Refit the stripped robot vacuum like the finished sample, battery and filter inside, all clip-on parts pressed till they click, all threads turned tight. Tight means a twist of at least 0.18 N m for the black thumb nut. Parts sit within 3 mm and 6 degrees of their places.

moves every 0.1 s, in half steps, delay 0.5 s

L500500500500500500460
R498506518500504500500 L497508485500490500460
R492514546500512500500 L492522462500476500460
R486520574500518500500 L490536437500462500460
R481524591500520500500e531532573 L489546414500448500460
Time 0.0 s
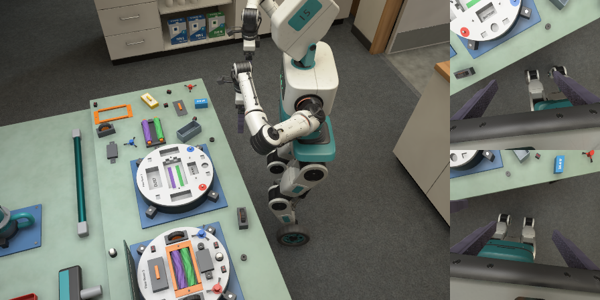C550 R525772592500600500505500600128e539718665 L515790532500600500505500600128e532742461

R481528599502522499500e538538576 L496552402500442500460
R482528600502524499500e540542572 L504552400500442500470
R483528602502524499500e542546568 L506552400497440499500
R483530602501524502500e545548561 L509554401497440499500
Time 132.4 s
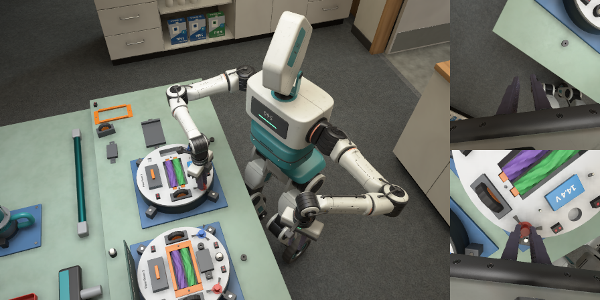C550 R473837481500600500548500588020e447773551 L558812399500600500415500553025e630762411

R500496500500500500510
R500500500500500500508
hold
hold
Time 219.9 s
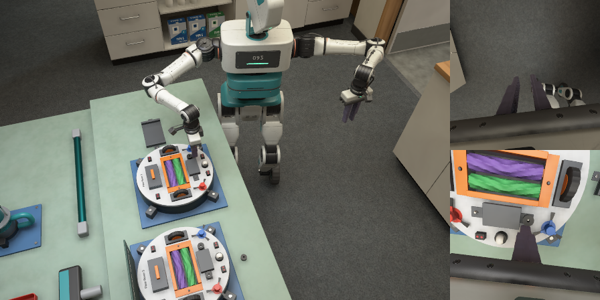C550 R464834521500600500472500596000e418781579 L638812551500600500406500465025e671762616

hold
R473510491
R451518484
R473520491
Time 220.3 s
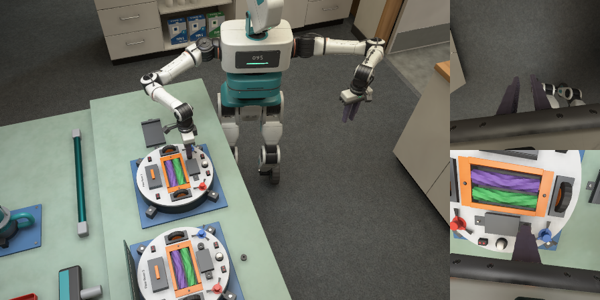C550 R457832520501600500473500596000e416780581 L638812551500600500406500465025e671762616

R508516505
R512510518
R503504529
R510502534
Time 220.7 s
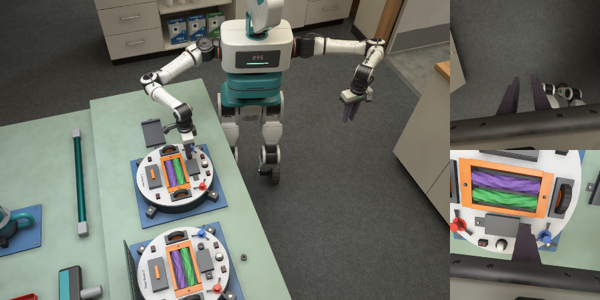C550 R453834518500600500473500596000e415780582 L638812551500600500406500465025e671762616

R521502529
R539502523
R548502511e508498487
R545502499
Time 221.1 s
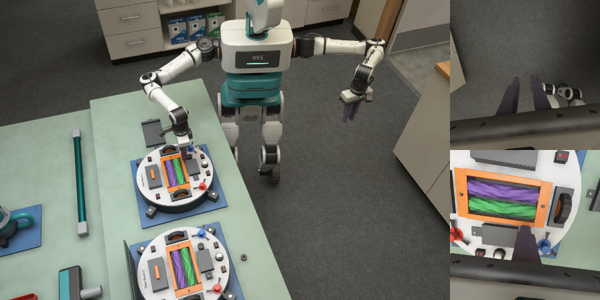C550 R451836520500600499473501596000e413781585 L638812551500600500406500465025e671762616

R537500488
R527500472
R518498462
R510488475
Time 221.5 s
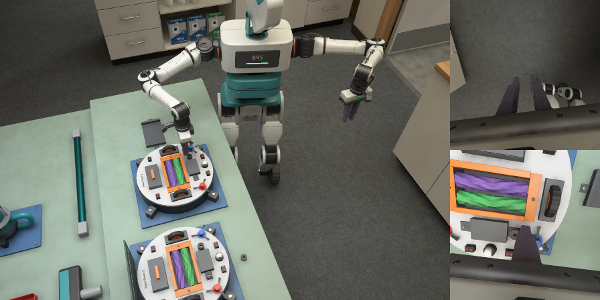C550 R454836525499600500473500596000e412781586 L638812552500600500406500465025e671762616

R506478491
R483482497
R459494496
R466506496
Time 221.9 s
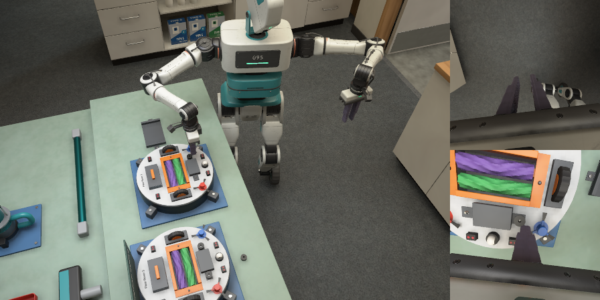C550 R463837523500600501472499596000e417781580 L638812552500600500406500465025e672762616

R487512499
R497514499
R500516500500508500500
R500512500500546500500
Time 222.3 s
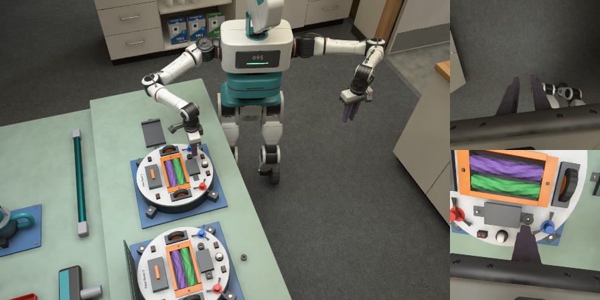C550 R460833521500600500473500596000e416780581 L638812551500600500406500465025e671762616

R500512500501588502500
R500512500503606501500
R500512500502610499500
R500512500500610500500
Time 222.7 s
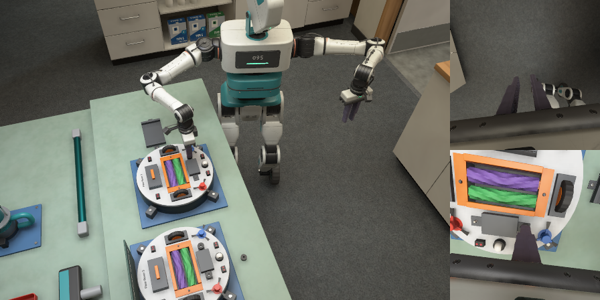C550 R457835521500600500473500596000e415780582 L638812551500600500406500465025e671762616

R500512500500610500500
R500512500500610500500
R501512502500612500500
R503512501500612500500
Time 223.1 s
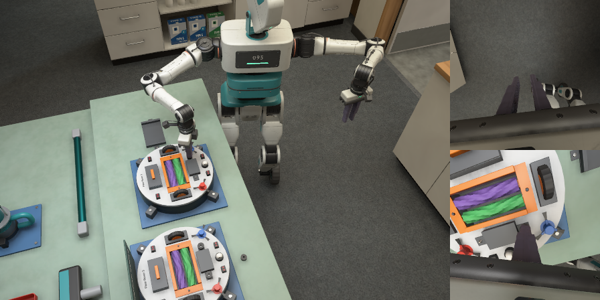C550 R457835520500600500527500596000e416781581 L638812552500600500406500465025e671762616

R503512501500610500500
R503512498500610500500
R503512498500612500500
R501512497500612500500e498502504
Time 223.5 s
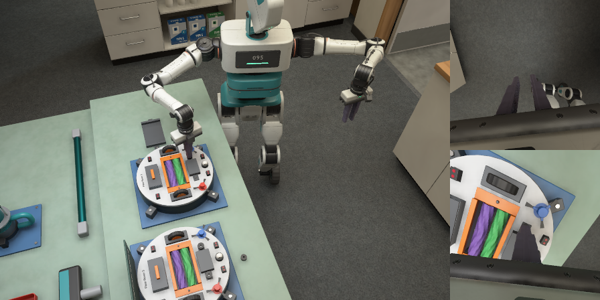C550 R457835520500600500589500545000e416782582 L638812552500600500406500465025e671762616

R499512498500610500500
R500512500500610500500
R503510501500602500500
R503502501500550500500
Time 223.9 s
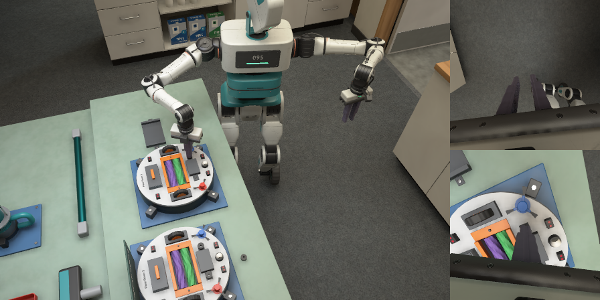C550 R457835521500600500593500464000e416784581 L638812552500600500406500465025e671762616

R503492501500488500529
R501490502500438500500
R501494502500406500500
R500498500500394500500
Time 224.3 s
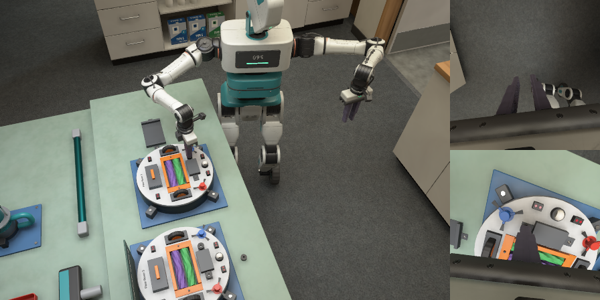C550 R457835521500600500526500404000e416785582 L638812552500600500406500465025e671762616

R500500500500392500500
R500500500500390500500
R500500500500390500500
R500500500500392500500
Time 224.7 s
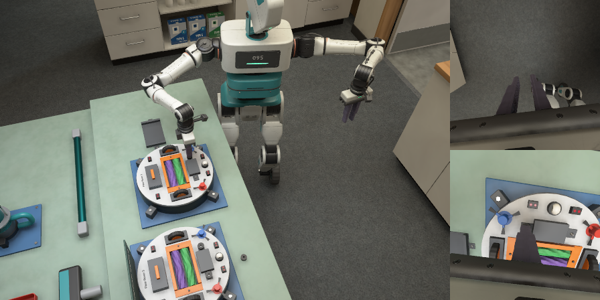C550 R457834521500600500544500410000e416784582 L638812551500600500406500465025e671762616

R500500500500392500500
R500500500500390500500
R500500500500398500500
R495502503502438499500
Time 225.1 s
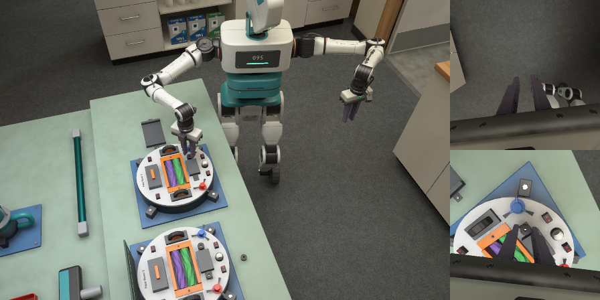C550 R457834521500600500593500463029e416783582 L638812551500600500406500465025e671762616

R492506505502478499500
R493514504
R499516503500500500471
R500510500
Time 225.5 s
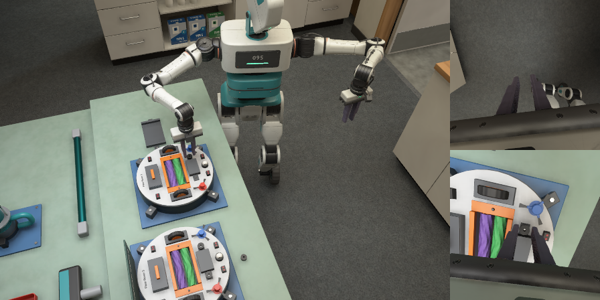C550 R457834521500600500585500552029e416782582 L638812551500600500406500465025e671762616

R500504500
hold
R500502500500506500500
R501502502500524500500
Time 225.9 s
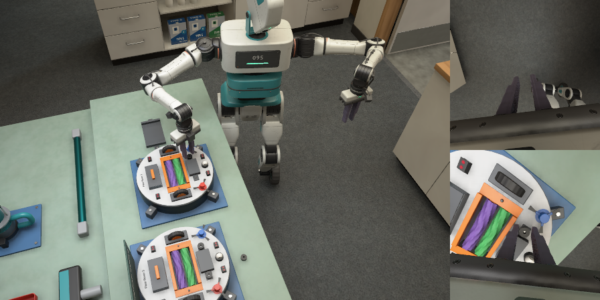C550 R456836522500600500574500567029e415782583 L638812551500600500406500465025e671762616

R504502502500544500500
R504502502500554500500
R504502502500552500500
R501502502500532500500
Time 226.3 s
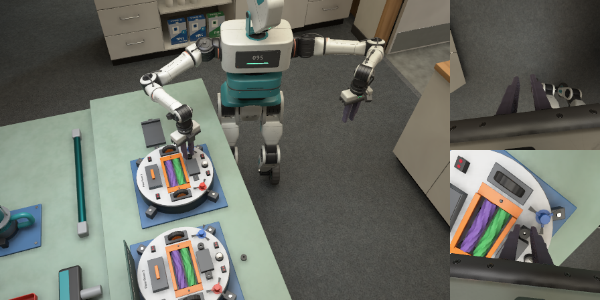C550 R456836522500600500574500567024e415782583 L638812551500600500406500465025e671762616

R501502502500514500500
hold
hold
R503502501502516499500
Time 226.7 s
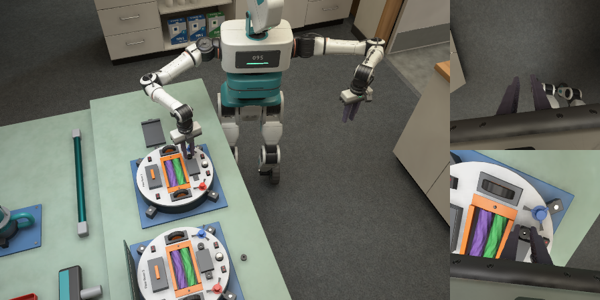C550 R456836522500600500590500544023e415783583 L638812551500600500406500465025e671762616

R503502501502526499500
R503502501500520500500
hold
hold
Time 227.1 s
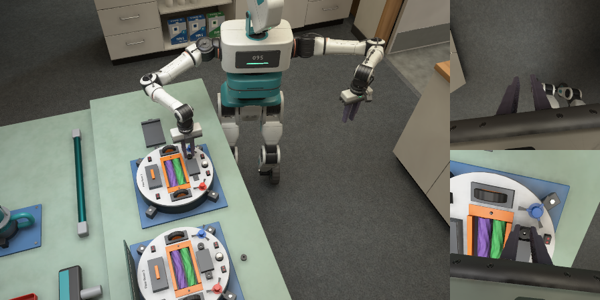C550 R457836522500600500595500532022e415783583 L638812551500600500406500465025e671762616

R500502500502504499510
R500502500502504499507
hold
hold
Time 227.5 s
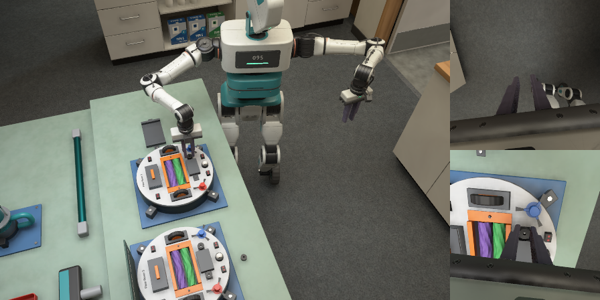C550 R457836522500600500598500521022e415783583 L638812551500600500406500465025e671762616

R502496499
R502474499
R500454500
R500454500
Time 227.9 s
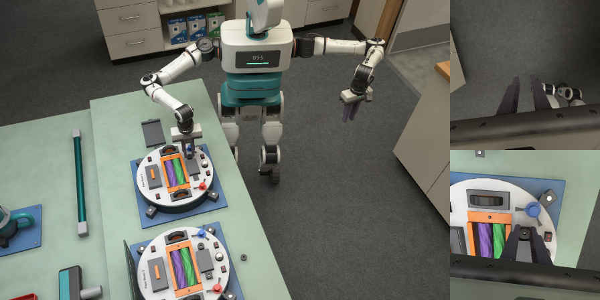C550 R457837522500600500598500520029e415783583 L638812551500600500406500465025e671762616

R500464500
R500480500
hold
hold
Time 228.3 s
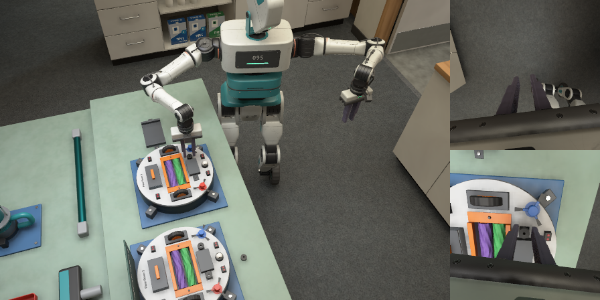C550 R457833522500600500598500519029e415782582 L638812551500600500406500465025e671762616

hold
B504500504
B515500515
B530501529
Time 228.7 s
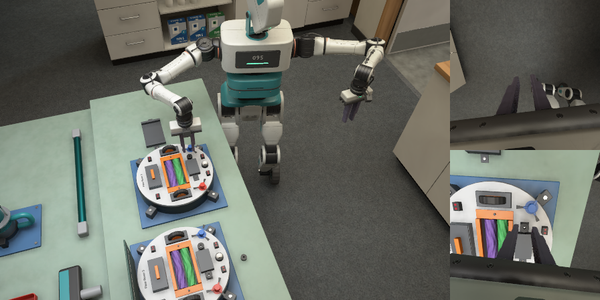C550 R457827522500600500598500519029e416780581 L638812551500600500406500465025e671762616

R503504493 L502504496 B543502542
B552502550
B555502554
L501500502 B553503552
L501500502 B547502546
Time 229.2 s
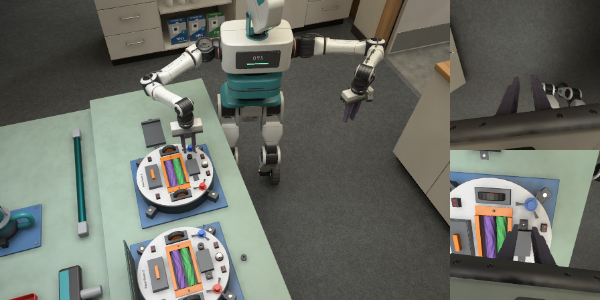C550 R461826516500600500598500522029e419780570 L641812551500600500408500462025e673762616

B536501536
L498498501 B521501522
B509501508
R496496505 L497498502 B511500500
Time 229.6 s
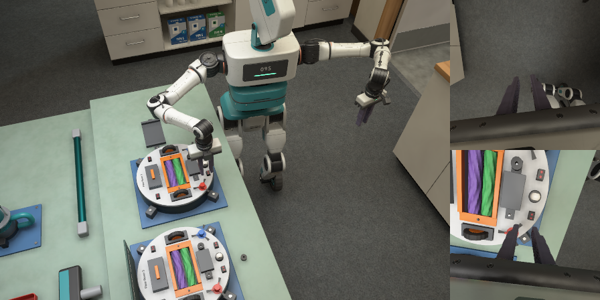C550 R484827483500600501593500537029e435780528 L657812545500600500415500448025e678762615

B525500498
B539500499
B544500500
B539500500
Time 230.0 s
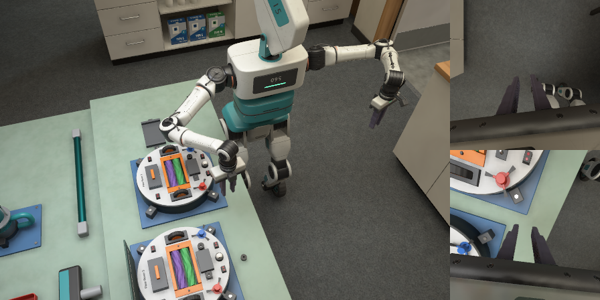C550 R501827465500600501589500545029e445780510 L667812543500600500420500440025e681762615

B525500500
hold
hold
hold
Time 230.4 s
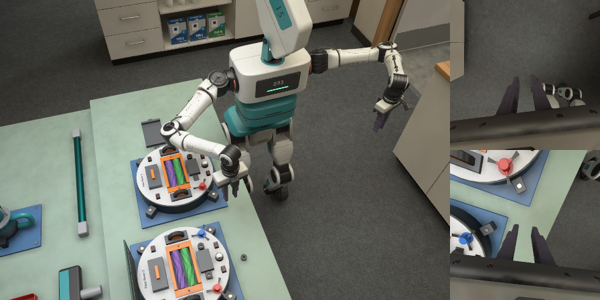C550 R504827453500600500589500545029e449780497 L670812531500600500420500440025e685762600

hold
hold
hold
hold
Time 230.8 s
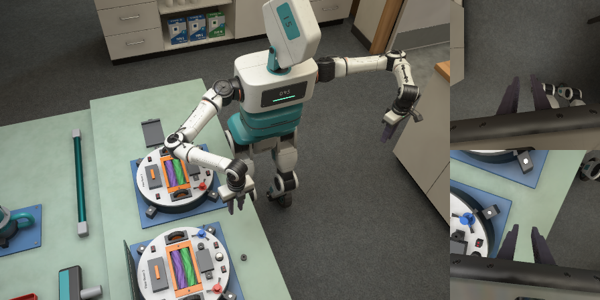C550 R507827444500600501589500545029e451780490 L673812522500600500420500440025e687762594

R504512481500480500510
R510524460500460500500
R513534444500442500500
R516540432498428501500
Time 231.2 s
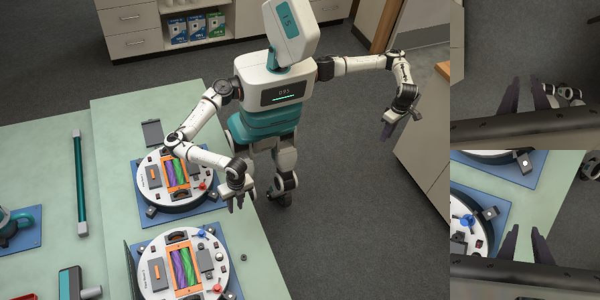C550 R507827445500600500589500545029e451780491 L673812523500600500420500440025e687762594

R517542427497424499500
R516544425499422498500
R516544425499422498500
R516544425497424499500
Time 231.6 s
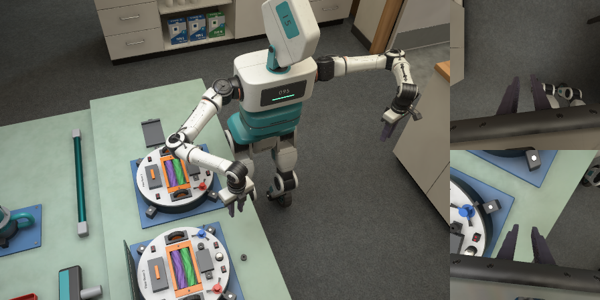C550 R508830439500600501578499563029e456781488 L673812523500600500420500440025e687762594

R516544432496430501500
R513544444496442501500
R508540464498464501500
R503534483498486501500
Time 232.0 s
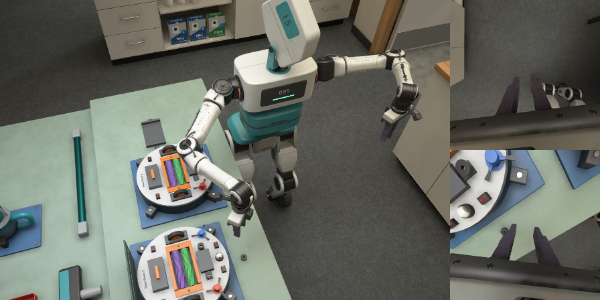C550 R512840423500600501530499595039e469782481 L673812523500600500420500440025e687762594

R501520494
hold
R500500500
R500500500500500500500
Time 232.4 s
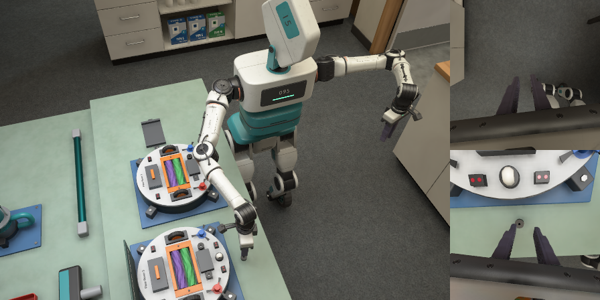C550 R515850410500600501483499599039e484782478 L673812523500600500420500440025e687762594

hold
hold
hold
hold
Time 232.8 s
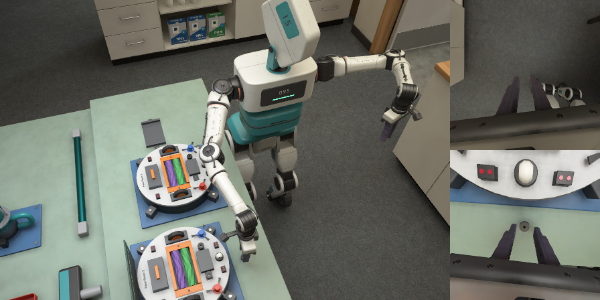C550 R515853409500600500480500598039e485783478 L673812523500600500420500440025e687762594

hold
R498498501
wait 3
R499516498
R498528497
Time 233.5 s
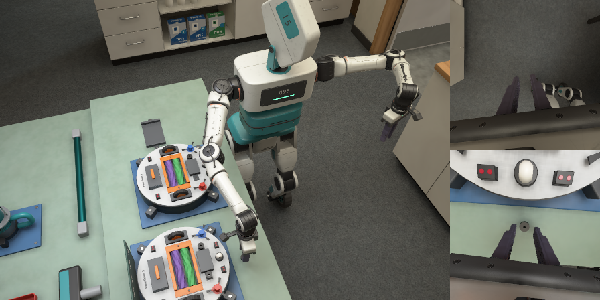C550 R515853409500600500480500598039e485783478 L673812523500600500420500440025e687762594

R499528498
R500520500
R500510500
hold
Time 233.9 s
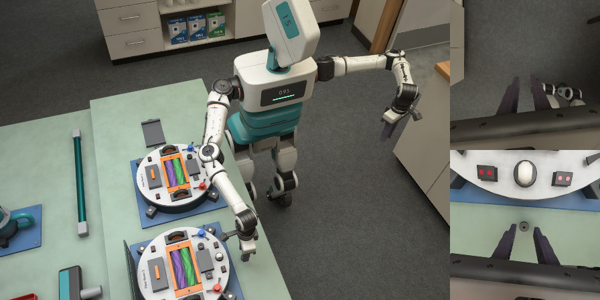C550 R515854409500600500480500598039e485784478 L673812523500600500420500440025e687762594

hold
R500500500500500500460
hold
hold
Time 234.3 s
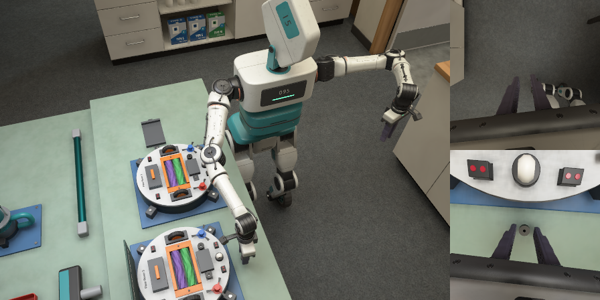C550 R515859409500600500480500598039e486785478 L673812523500600500420500440025e687762594

hold
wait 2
R500498500
R500482500
R500464500
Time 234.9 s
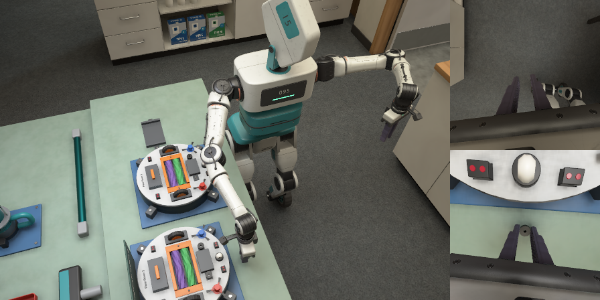C550 R515859409500600500480500598024e486785478 L673812523500600500420500440025e687762594

R500448500
R500440500
R500450500
R500468500
R500486500
hold
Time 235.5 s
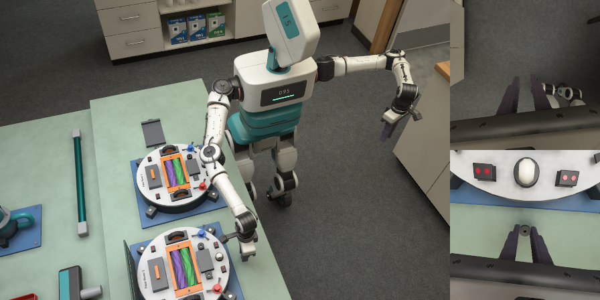C550 R515853409500600500480500598024e485782478 L673812523500600500420500440025e687762594

hold
R486492526500490500500
R469486551499480498500
R456480572501472497500
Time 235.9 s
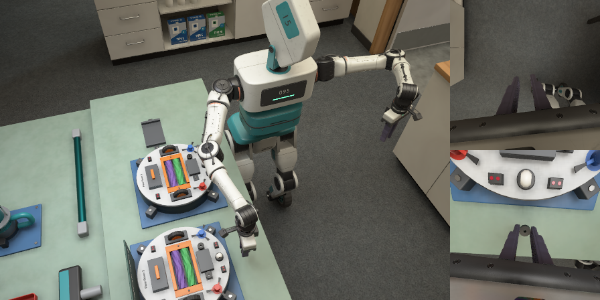C550 R515844409500600500480500598024e484779477 L673812523500600500420500440025e687762594

R450478585502468499500
R449476591503466501500
R449476591503464501500
R448476589503464501500
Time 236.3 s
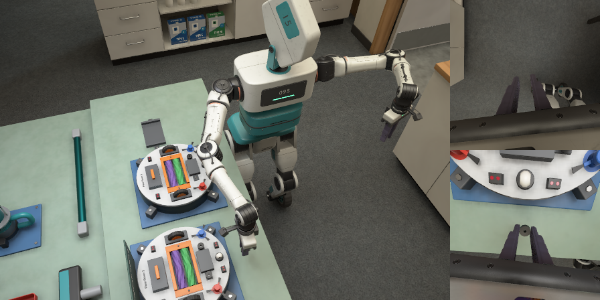C550 R513842412499600499475500597024e474780479 L673812523500600500420500440025e687762594

R448476589503466501500
R447476590503466501500
R448476592503464501500
R448476589503464501500
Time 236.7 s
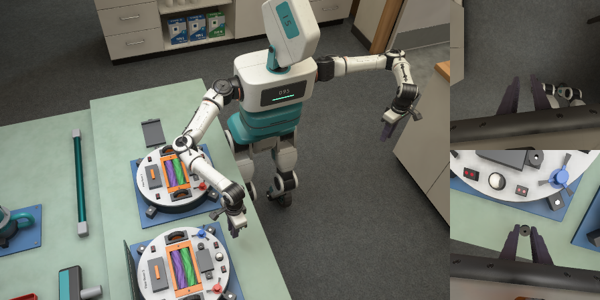C550 R502837430500600499452501588024e452780490 L673812523500600500420500440025e687762594

R448476589503466501500
R448478589503466501500
R447482590502464499500
R448490592502464499500
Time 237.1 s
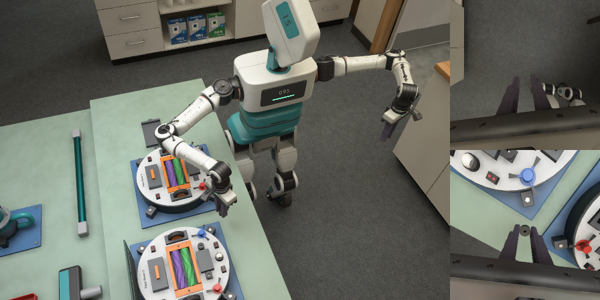C550 R490832450500600499431501572024e435776504 L673812523500600500420500440025e687762594

R449498591503466501500
R452506584503468501500
R457514573503472501500e488474599
R473522546503482501500
